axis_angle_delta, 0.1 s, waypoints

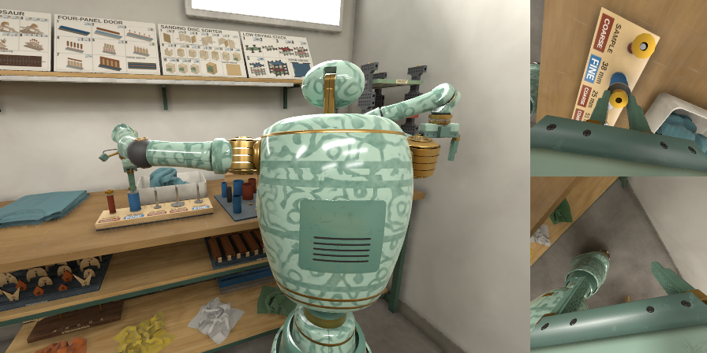R 318 -419 267, 0 0 -100, 0 -100 0, 110. L 327 745 139, 0 0 -100, 83 56 0, 30. Base. Camera -638 124 445, 96 7 -26, 7 -100 -1

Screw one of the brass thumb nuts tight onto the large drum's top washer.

right position: 0.0 0.0 0.0
left position: 0.1 0.1 0.0; rotation: 0.00 0.00 -1.00 42.3; gripper: 2.0
base: 0.0 0.0 -0.1
